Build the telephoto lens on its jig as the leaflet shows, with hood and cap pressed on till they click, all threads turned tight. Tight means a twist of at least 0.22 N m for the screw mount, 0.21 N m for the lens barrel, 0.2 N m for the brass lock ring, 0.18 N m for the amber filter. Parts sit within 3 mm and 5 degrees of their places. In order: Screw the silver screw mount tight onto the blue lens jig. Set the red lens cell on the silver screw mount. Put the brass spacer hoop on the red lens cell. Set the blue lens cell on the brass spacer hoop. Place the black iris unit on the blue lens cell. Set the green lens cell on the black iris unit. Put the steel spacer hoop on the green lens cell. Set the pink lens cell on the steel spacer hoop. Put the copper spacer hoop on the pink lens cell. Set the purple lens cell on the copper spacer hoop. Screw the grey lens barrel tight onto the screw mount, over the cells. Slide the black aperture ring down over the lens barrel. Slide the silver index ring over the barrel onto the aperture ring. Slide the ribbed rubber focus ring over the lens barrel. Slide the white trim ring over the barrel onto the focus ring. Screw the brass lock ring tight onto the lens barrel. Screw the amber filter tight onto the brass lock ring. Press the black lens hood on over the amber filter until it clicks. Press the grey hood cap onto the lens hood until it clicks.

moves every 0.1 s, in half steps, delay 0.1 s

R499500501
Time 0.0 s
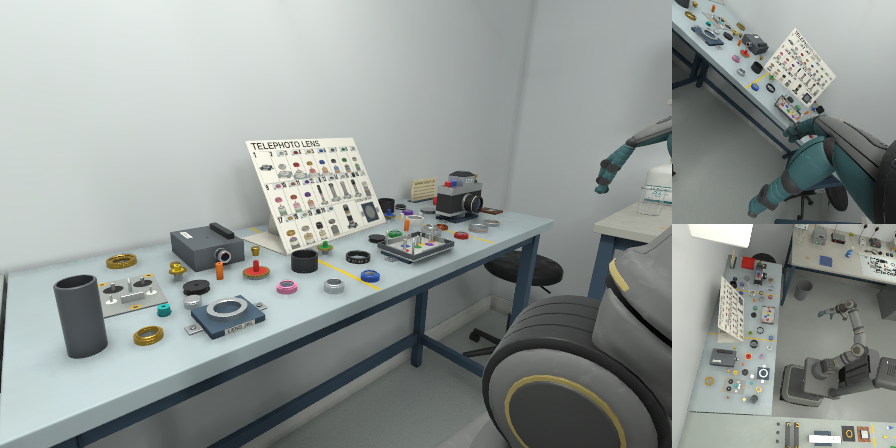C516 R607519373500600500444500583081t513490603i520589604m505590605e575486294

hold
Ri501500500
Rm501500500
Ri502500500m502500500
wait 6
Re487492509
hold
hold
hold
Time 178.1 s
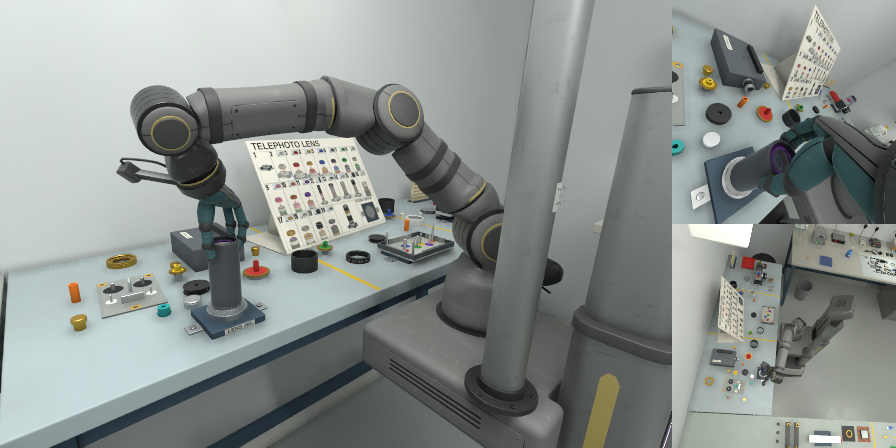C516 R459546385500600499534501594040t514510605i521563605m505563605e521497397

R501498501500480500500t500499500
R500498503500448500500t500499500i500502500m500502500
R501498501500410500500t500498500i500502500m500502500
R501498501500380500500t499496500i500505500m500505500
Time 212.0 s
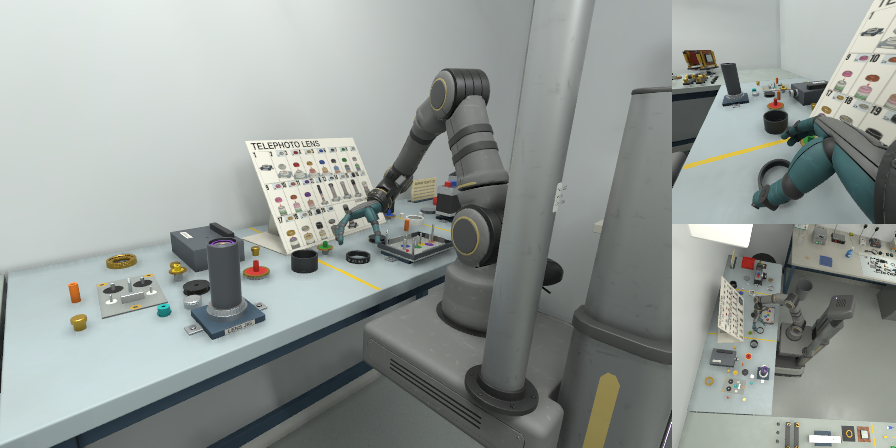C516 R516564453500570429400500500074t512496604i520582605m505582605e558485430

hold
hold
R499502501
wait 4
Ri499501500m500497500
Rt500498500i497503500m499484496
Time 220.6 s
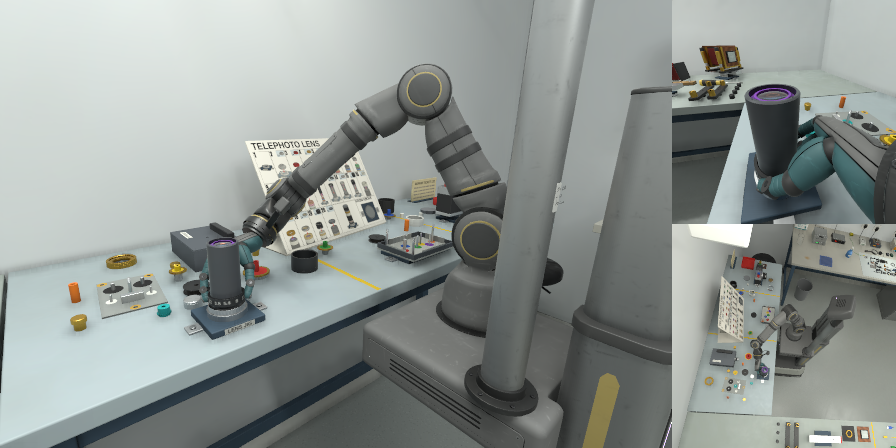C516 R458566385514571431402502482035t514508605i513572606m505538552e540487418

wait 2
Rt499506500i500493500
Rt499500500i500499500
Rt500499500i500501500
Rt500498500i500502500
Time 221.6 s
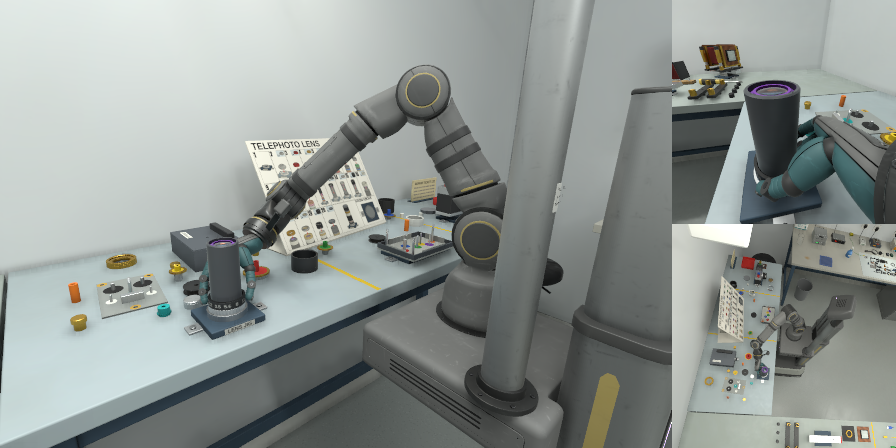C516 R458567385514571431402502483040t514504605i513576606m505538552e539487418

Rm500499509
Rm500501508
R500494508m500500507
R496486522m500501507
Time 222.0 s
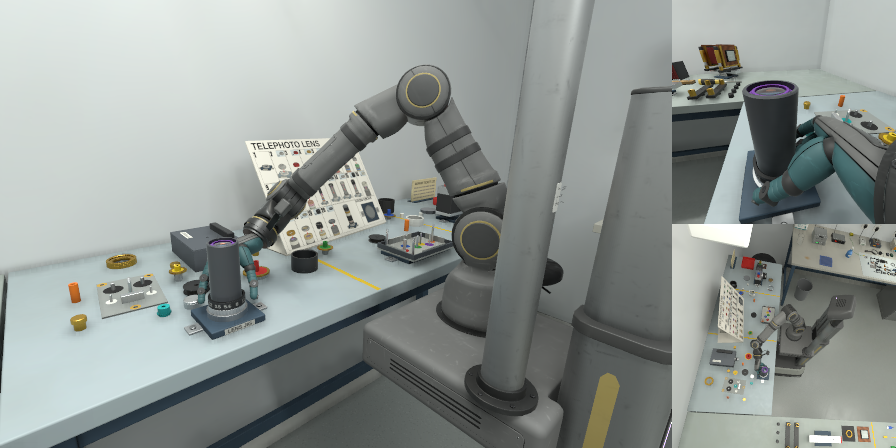C516 R459567386513571431402502483048t513498605i513581606m505536558e539487418

R495478545500502500500m500501507
R498472566501504501500m500501502
R514468584501510501500m500500498
R538466598500520500500
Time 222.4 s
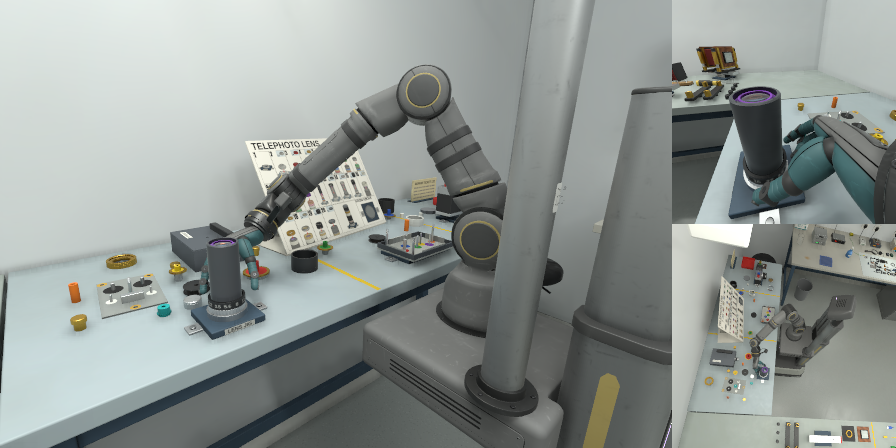C516 R458563393512571431401502484049t513498605i513581606m505537565e541486419

R559468606500526500500
R572468612500528500500
R578470613500526500500
R581472613500524500500
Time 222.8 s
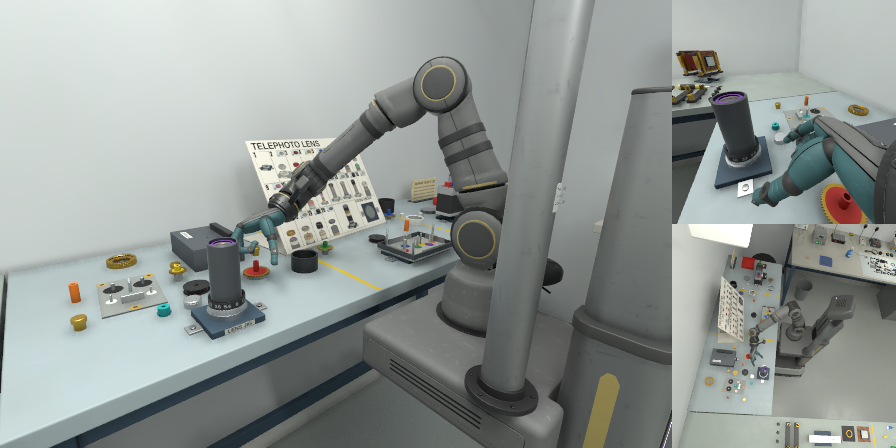C516 R465559408504571430400501496049t513498605i513581606m505537563e549483418

R584474613500524500500
R585476612500524500500
R588478609500524500500
R591482606499526499500
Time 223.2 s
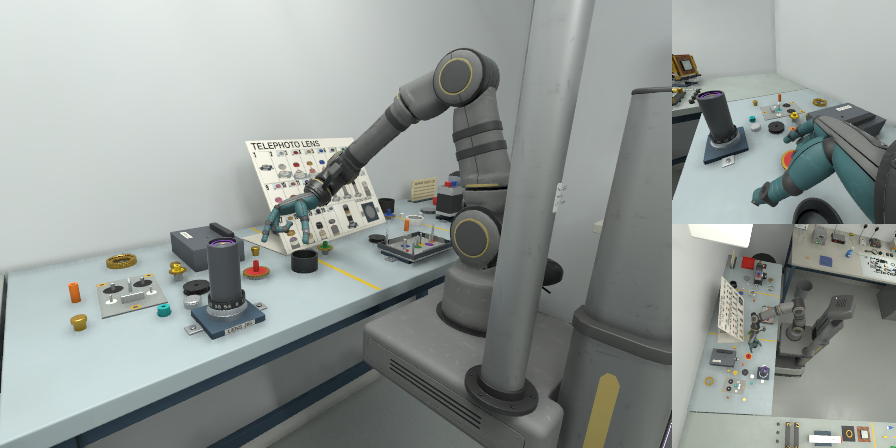C516 R480554429492571430401501513049t513498605i513581606m505537563e558480414

R595486605499528499500
R598488602500530500500
R601492600500534500500
R603494596500536500500
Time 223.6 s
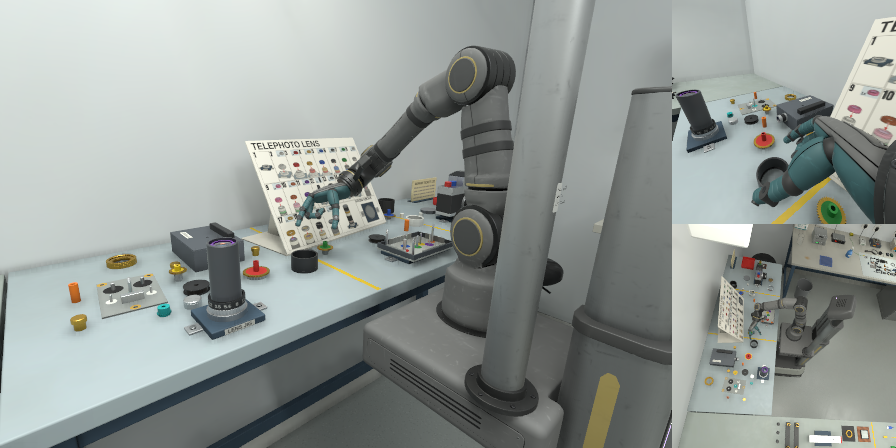C516 R494551445482571432404501527049t513498605i513581606m505537563e562479414

R606496593500538500500
R609498590500540500500
R612500587500542500500
R615504585500544500500
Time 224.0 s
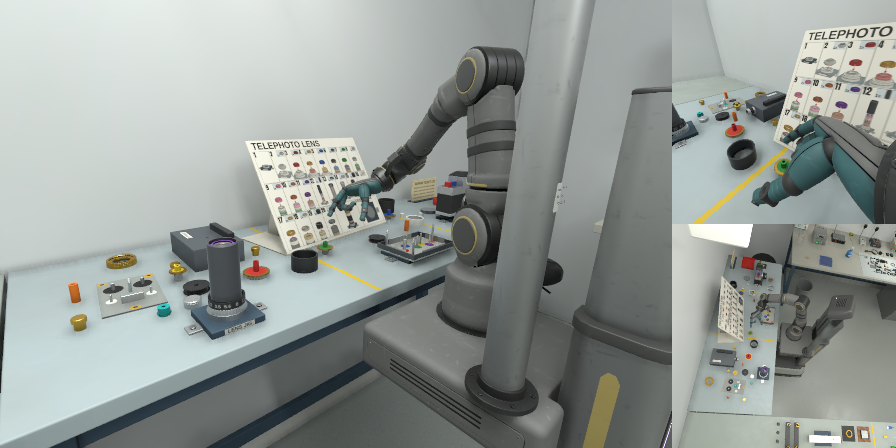C516 R513551462465571439413501550049t513498605i513581606m505537563e566479414

R616506581500546500500
R618506576500548500500
R618508574500548500500
R620508569500548500500
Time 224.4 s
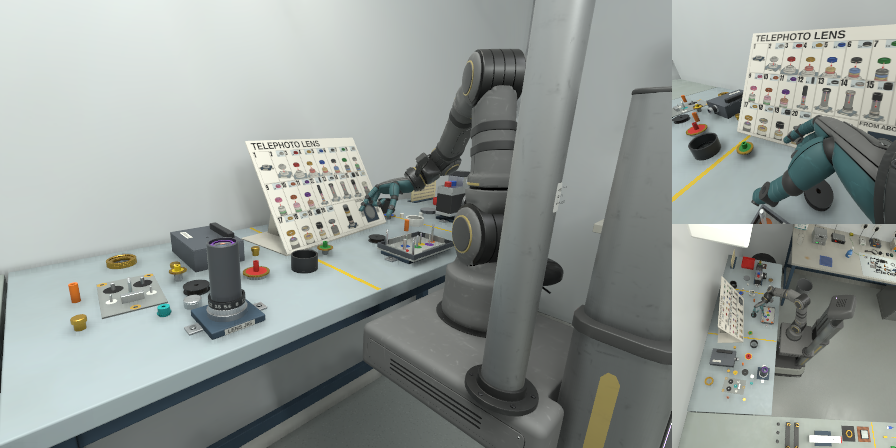C516 R530551474452571448427500568049t513498605i513581606m505537563e568479416

R621510568500548500500
R621512565500548500500
R623514561499548499500
R623514558500548497500
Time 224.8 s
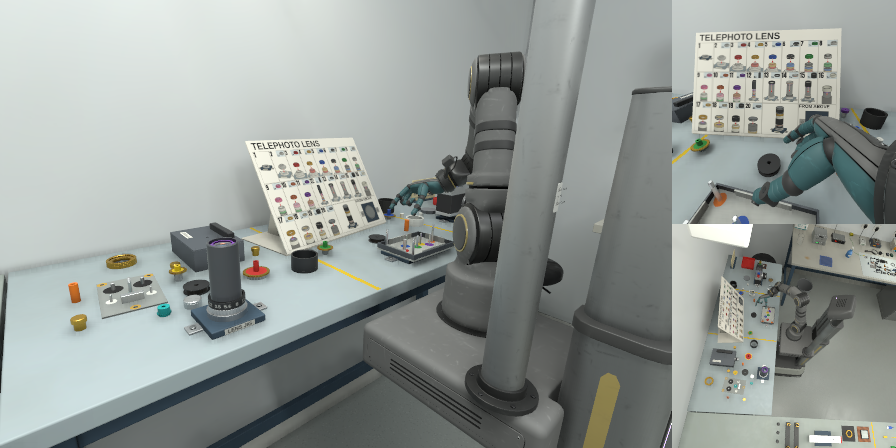C516 R549553486439570463449500586049t513498605i513581606m505537563e571480420

R626514556501548499500
R625514554501548499500
R626516553500548500500
R626516550500548500500
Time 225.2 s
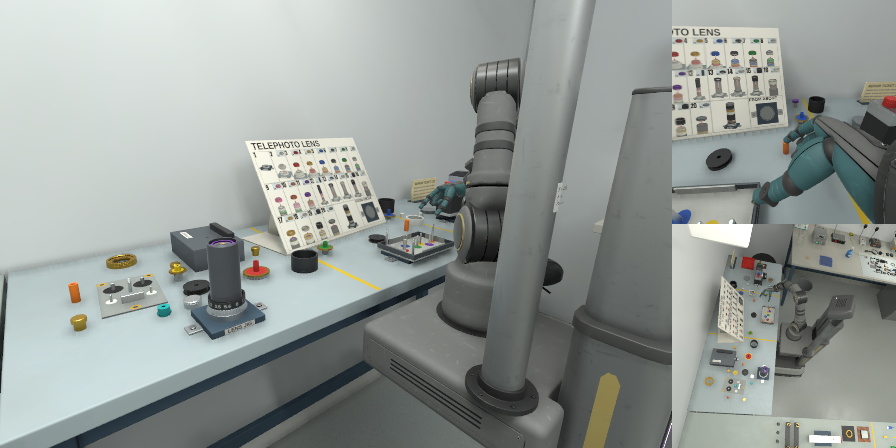C516 R570555496432571481474500597049t513498605i513581606m505537563e575482425

R628518549500548500500
R628518546501548499500
R627520544501548499500
R625522543501546499500
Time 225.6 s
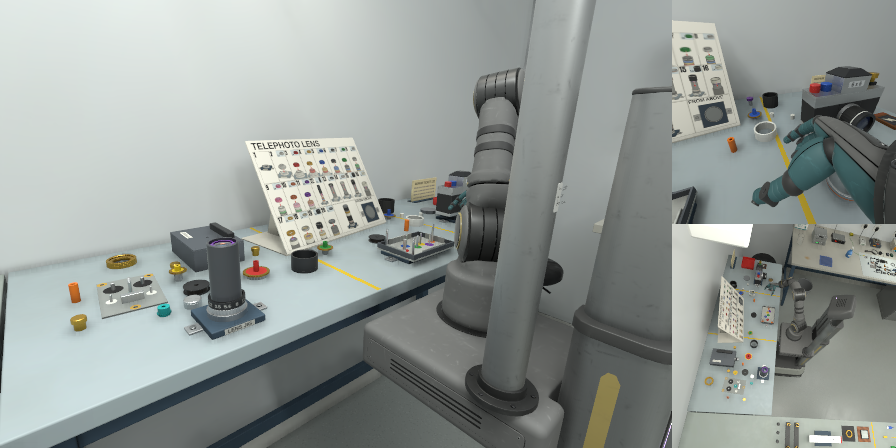C516 R591558505429571501501500600049t513498605i513581606m505537563e579486431

R617526540500544500500
R603530536500540500500
R577528525500530500500
R543518515500518500500
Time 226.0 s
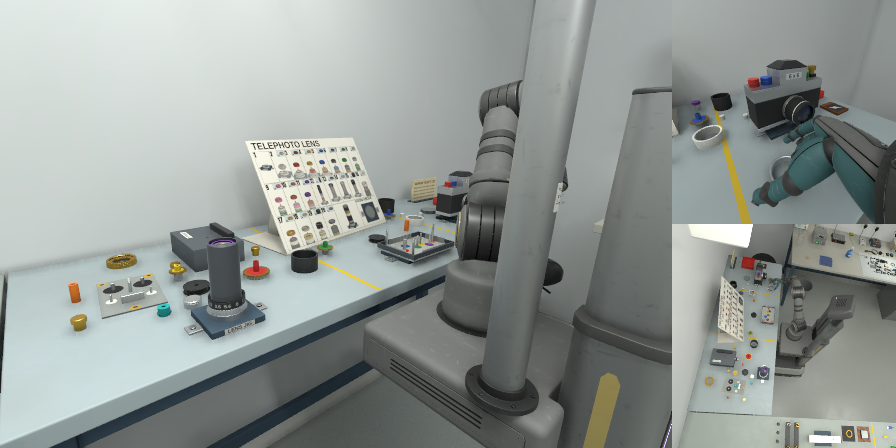C516 R612562512432571518526500596049t513498605i513581606m505537563e585491437

hold
hold
hold
hold
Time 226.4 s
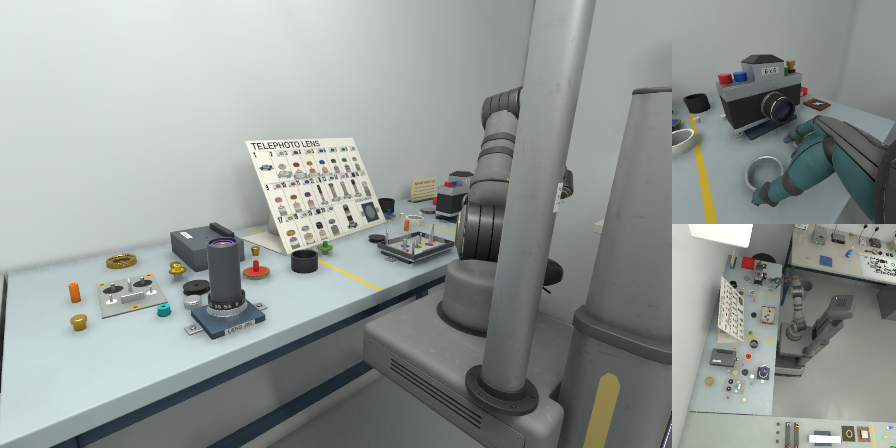C516 R617564514433570524534500594049t513498605i513581606m505537563e587493439

hold
hold
R496500498
hold
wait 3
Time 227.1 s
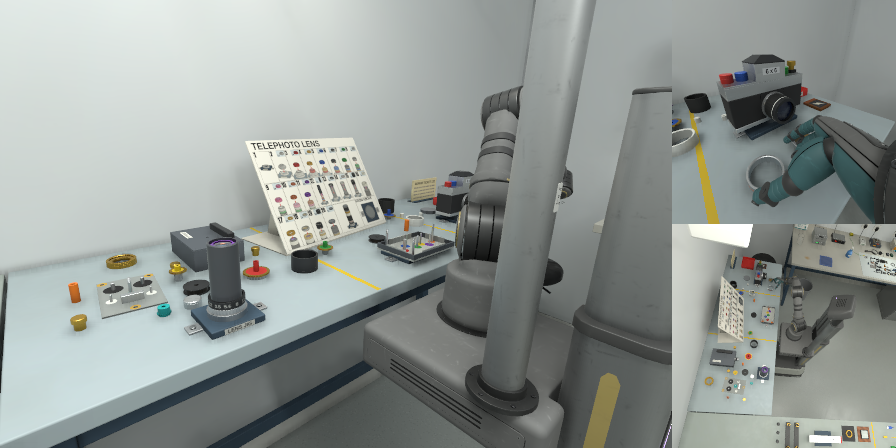C516 R617565514433570524534500594049t513498605i513581606m505537563e587493439

R481516506
R468534513
R468546513
R480544508
R493536501
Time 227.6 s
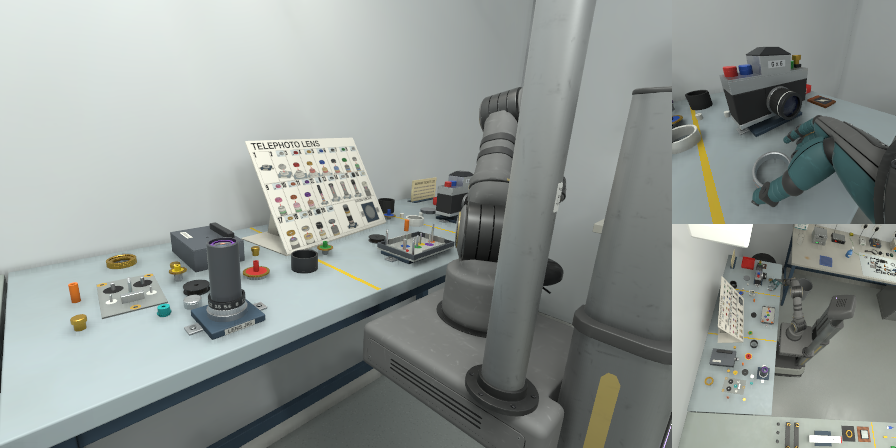C516 R613570516433570524534500594049t513498605i513581606m505537563e586494441

R497524500
R500514500
hold
hold
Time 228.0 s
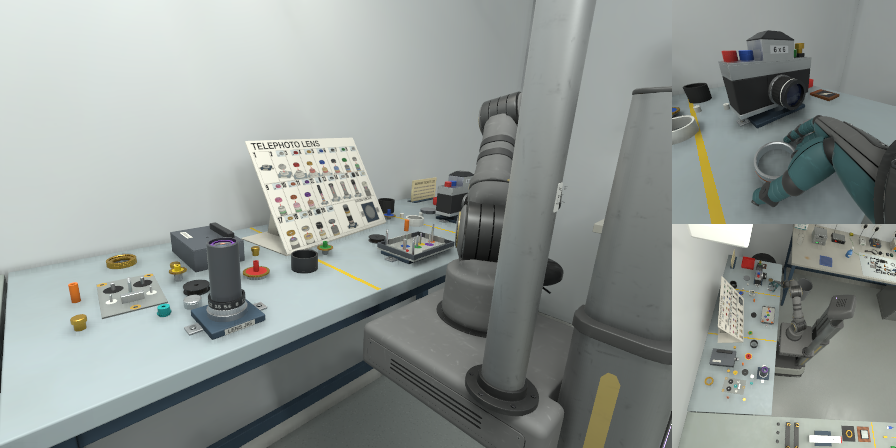C516 R612574516433570524534500594049t513498605i513581606m505537563e587495442

hold
Rt500501500i500499500
Rt500504500i500496500
hold
Ri500497500
Rt500503500i500497500
Ri500497500
Rt500503500i500497500
Rt499503500i499497500
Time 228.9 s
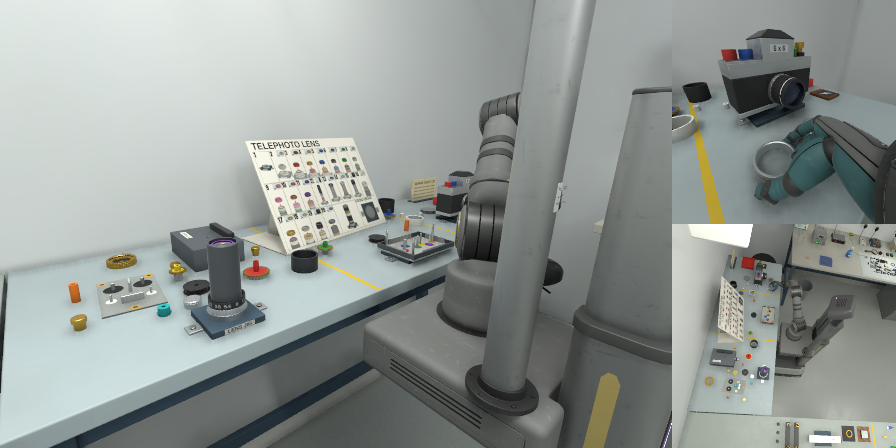C516 R612574516433570524534500594040t513503605i513574606m505537563e587495442

Ri500497500
Rt499502500
R499500501t499502500i500497500
Ri500497500
Rt500502500i500502500
Ri500498500m500500499
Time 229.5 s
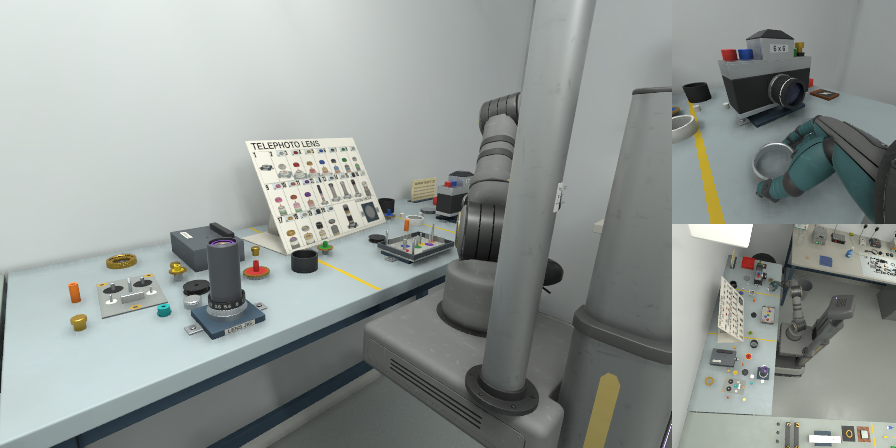C516 R612574516433570524534500594037t513505605i513572606m505537563e587495442

R499500501501500499500t500508500i500492500m500500497
Rt500512499i501486499
R499496501t500512499m500500497
R499476501t500514499i501487499m500500497
R492452500500496500500t500515499i501487499
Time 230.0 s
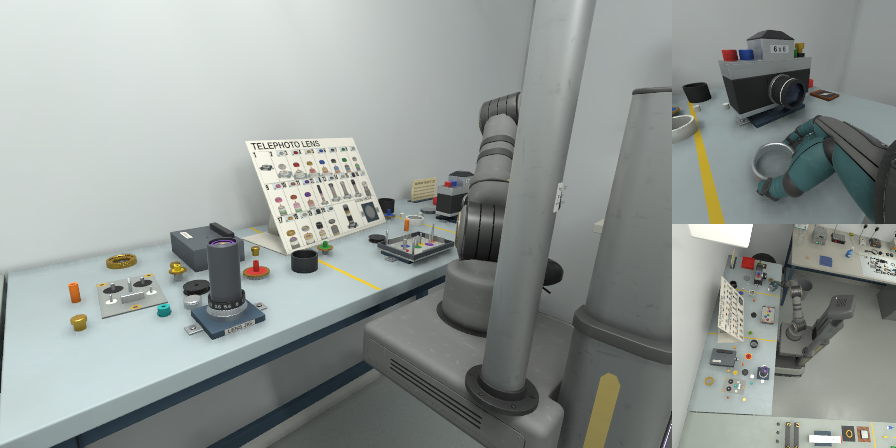C516 R612573516433571524534500594034t513507605i513570606m505537559e587495442

R466436496500488500500m500500497
R437436490500478500500
R403448485500470500500
R381464482500466500500m500500498
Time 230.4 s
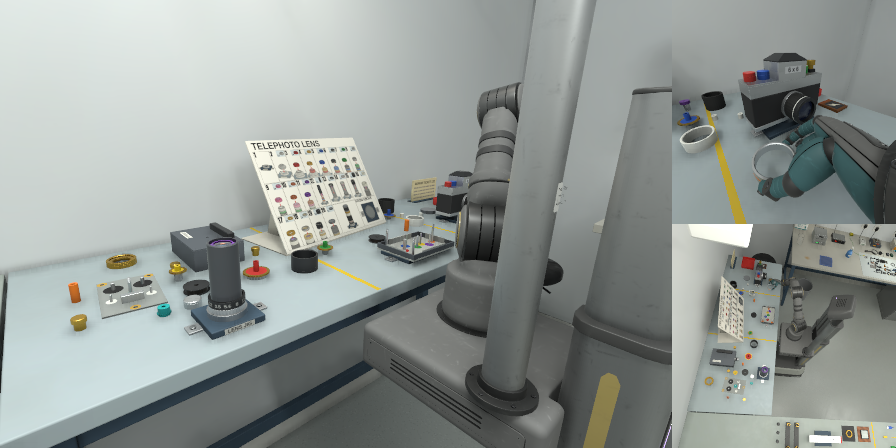C516 R606564515432571519527500596034t513507605i513570606m505537556e584491438

R369474478500464500500
R365480477500462500500
R365482474500462500500t501514499m500500498
R364484472499462499500
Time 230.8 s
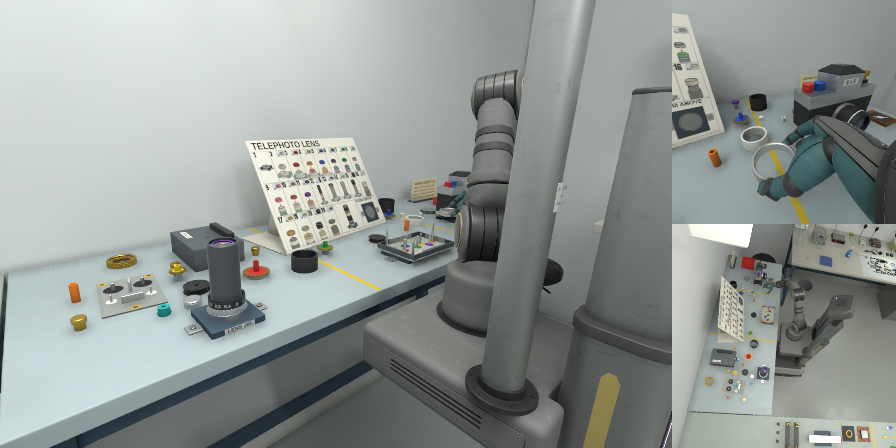C516 R582559510430571503504499600034t513507605i513570606m505537554e577485431

R364484469499462501500
R364484467499462501500
R364484467499462501500
R364482467500464500500
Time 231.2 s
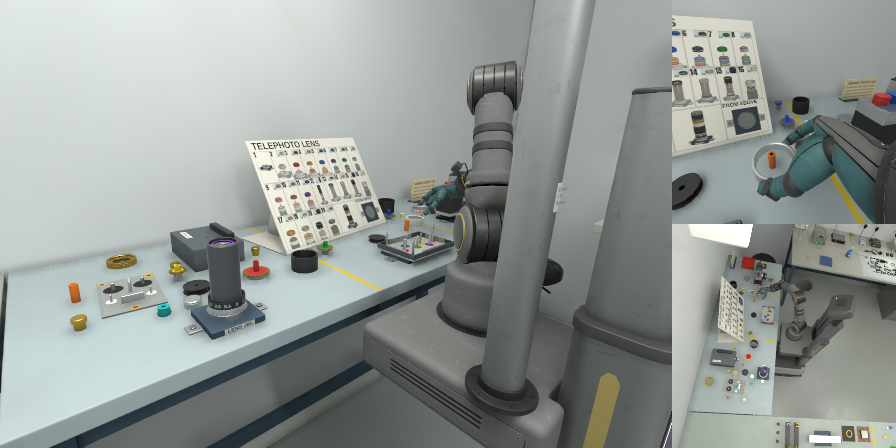C516 R562557505430571489485500599034t513507605i513570606m505537553e573483427

R366482465500464500500
R366482465500464500500
R366484465500462500500
R366484462500462500500
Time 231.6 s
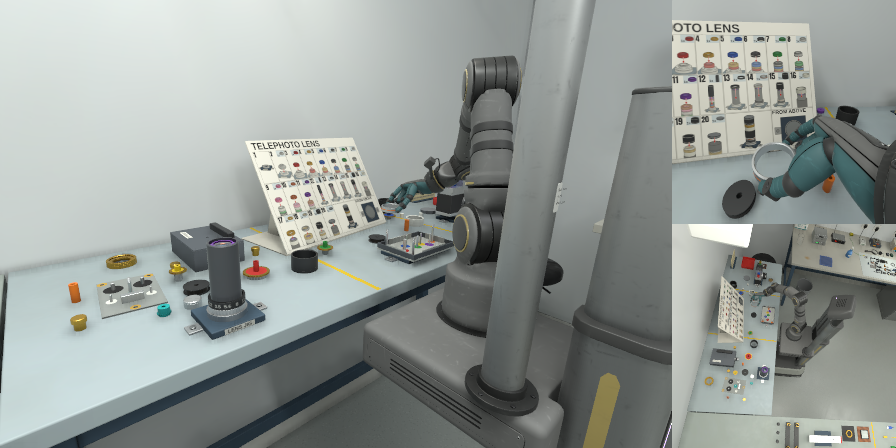C516 R540554499434571475465500593034t513507605i513570606m505537553e569481422

R366482460500462500500
R369482454500464500500
R372482446499464501500
R378482438499464501500
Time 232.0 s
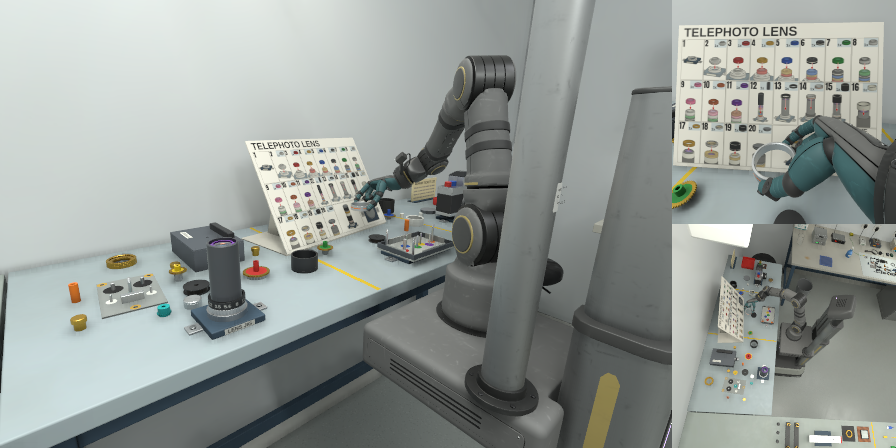C516 R515551490442571460443500582034t513507605i513570606m505537553e565481421

R383480425499464501500
R391482415500462500500
R398482406500462500500
R407482401500462500500t502514499m500501499
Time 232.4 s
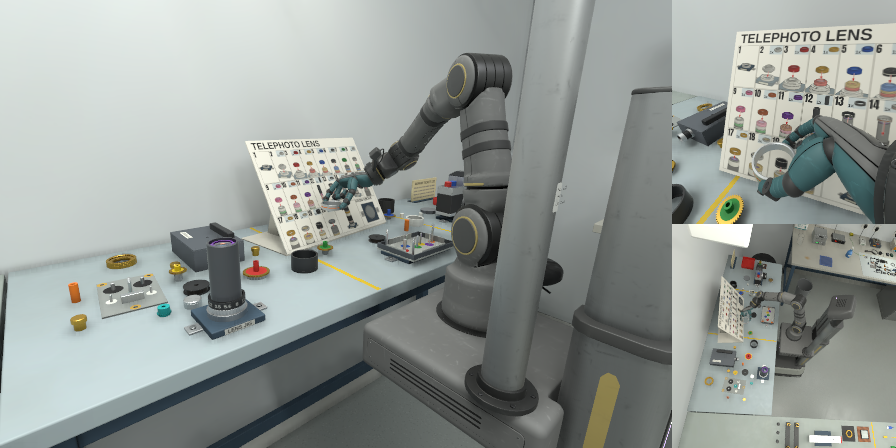C516 R497548476452571448427500568034t513507605i513570606m505537553e562480419

R414482394500464500500
R422482387499464501500
R426482383499464501500
R429482381499462501500
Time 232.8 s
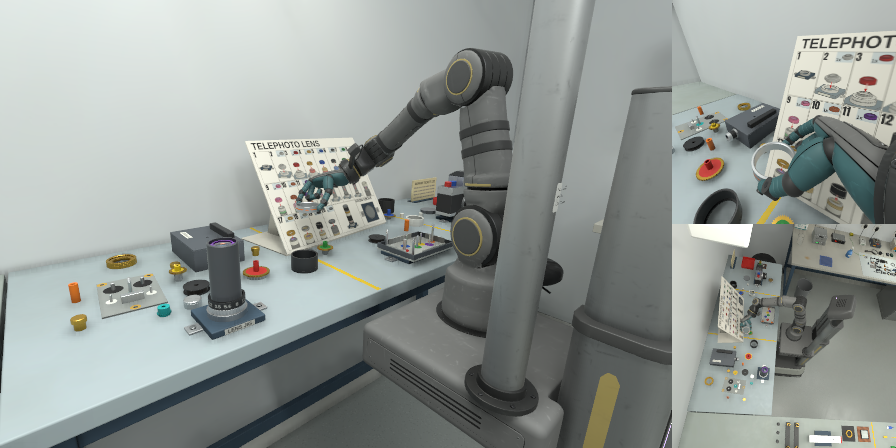C516 R483545457464571439414500551034t514507605i513570606m505538552e561479415

R431482382500462500500
R432482381500462500500
R434482379500464500500
R438482378499464501500
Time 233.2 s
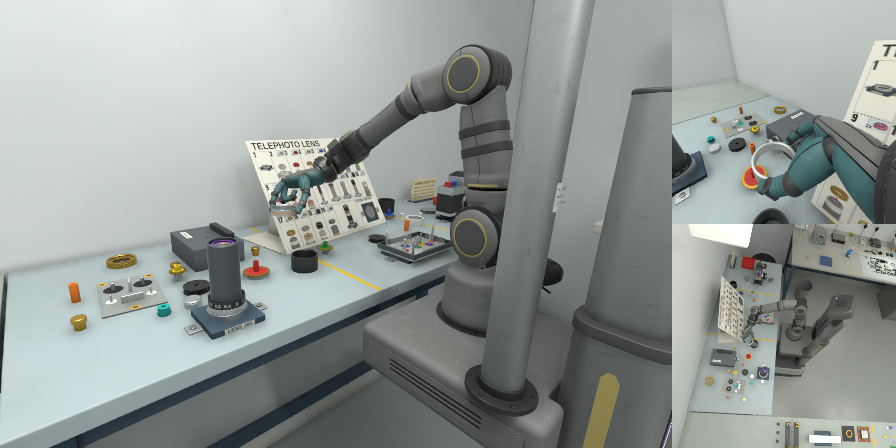C516 R472543437478571433405501531034t514507605i513570606m505538552e559479412

R441482375499464501500
R447482373499464501500
R452482370500464500500
R460482369500464500500
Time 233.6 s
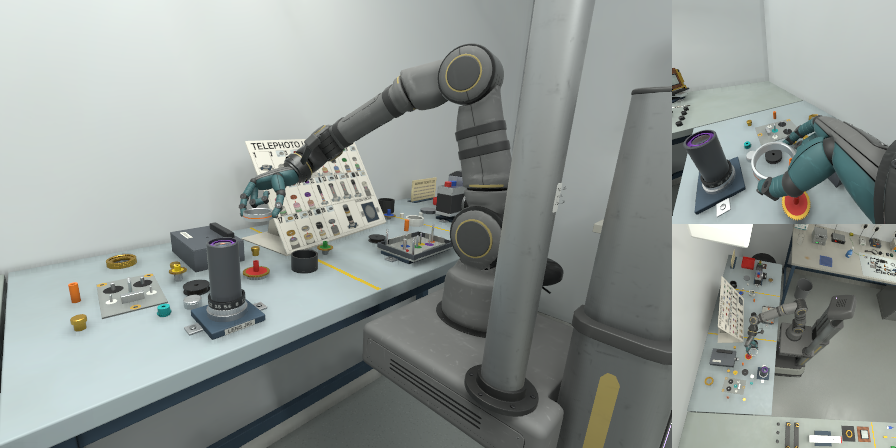C516 R463540416493571430401500511034t514507605i513570606m505538552e556479411

R467482368500464500500
R474482370499464501500
R482484382499468501500
R489486399499472501500
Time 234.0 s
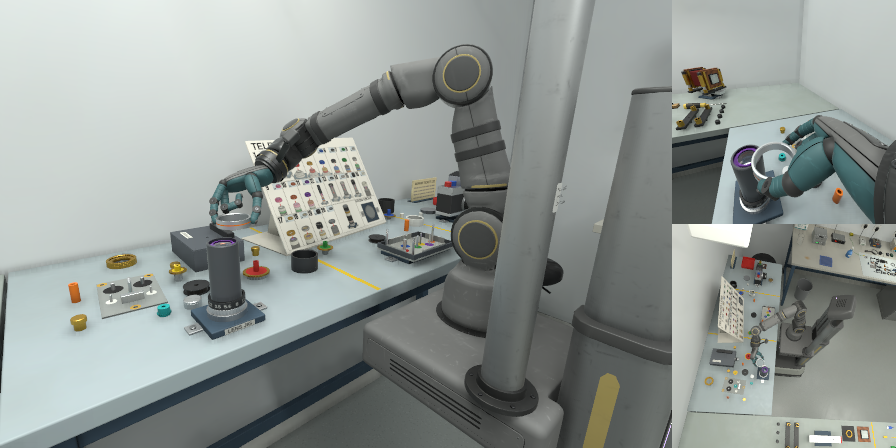C516 R459537396506571430400501493034t514507605i513570606m505538552e553480411

R495490435
hold
R500498492500498500500
hold
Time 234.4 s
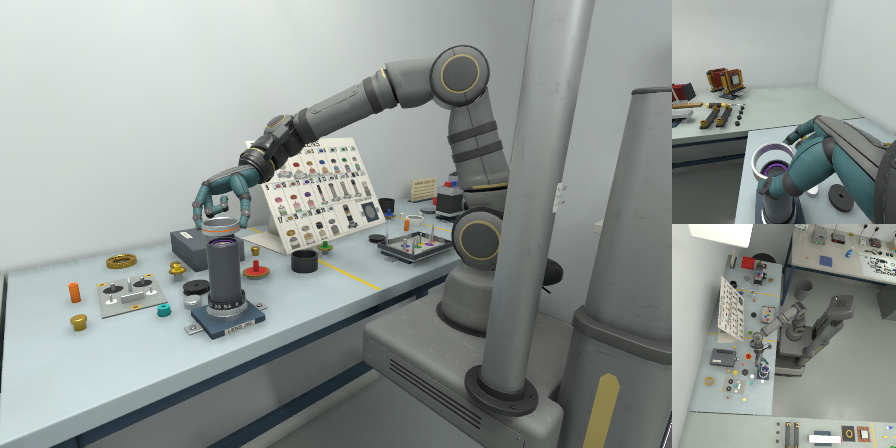C516 R458536385512571430401500483034t514507605i513570606m505538552e551480410

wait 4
R503498503
hold
hold
Rt500514498i501486498
hold
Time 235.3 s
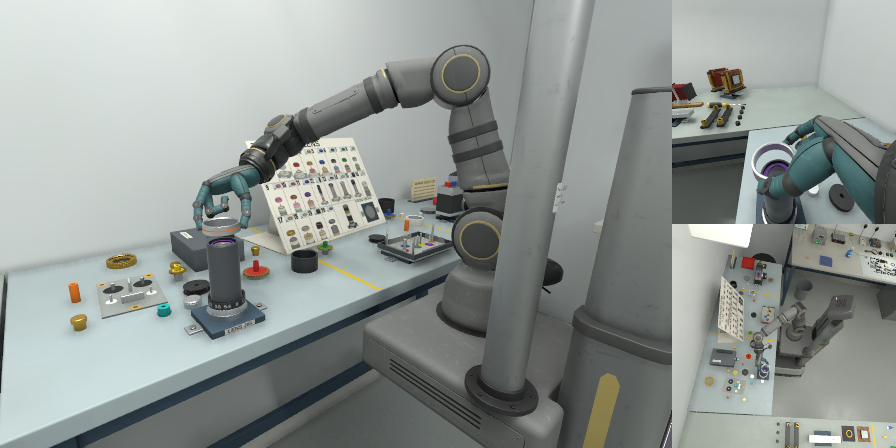C516 R458536385512571430401500483034t514507605i513570606m505538552e551480410

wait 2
R500512506499500499500
R498522507497500497500
R498528507
R498526504
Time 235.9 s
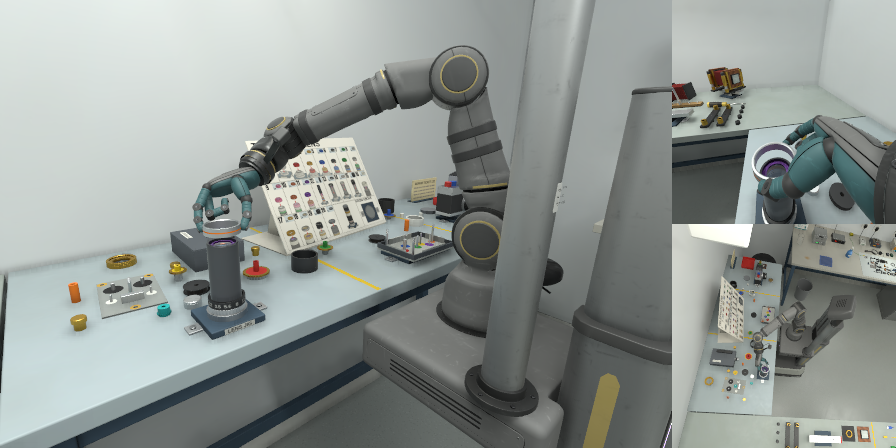C516 R458538386513570430401501483034t513507604i513569605m505538552e550481411

R500524503
R500522503
R500516503
hold
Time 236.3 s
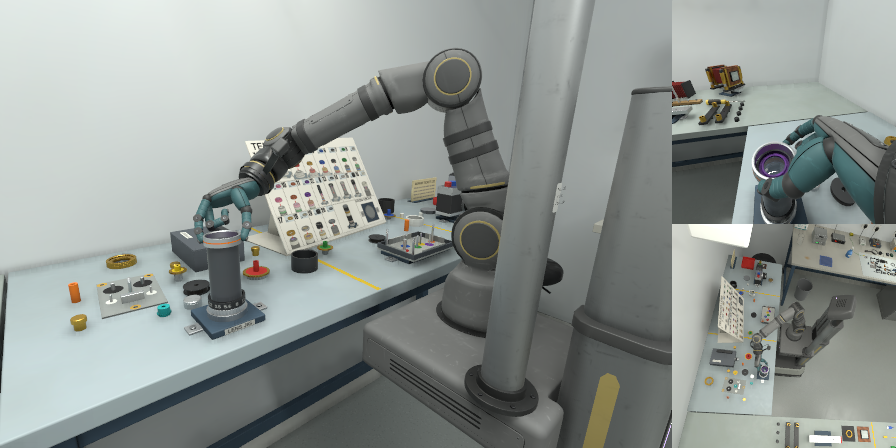C516 R458542386513570430401501483034t513507604i513569605m505538552e549481412

hold
hold
R501522501
R501546501
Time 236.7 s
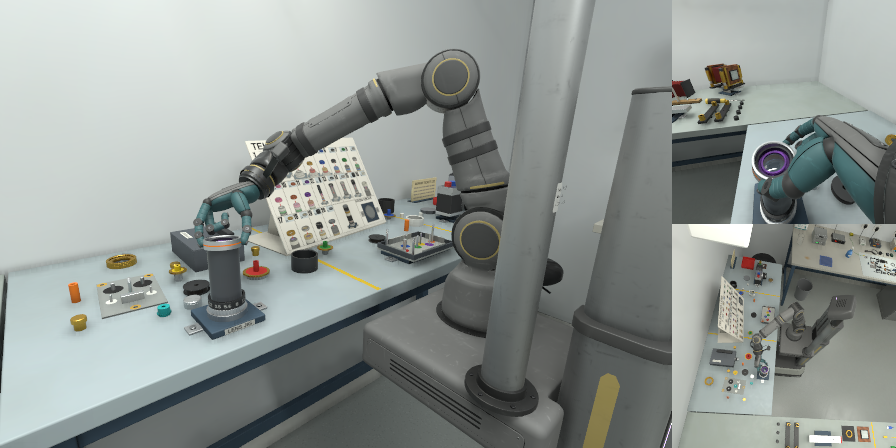C516 R458543386513570430401501483034t514507604i513569605m505538552e548482412

R501564501
R500568503
R500568503
R500568503
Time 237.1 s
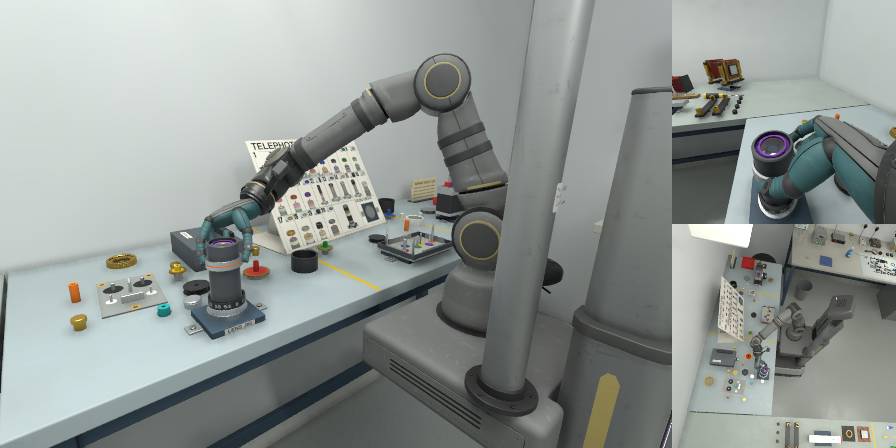C516 R458552386513570430401501483034t514507604i513569605m505538552e545483415

R503556503
R503540503
R500524503
R500514503
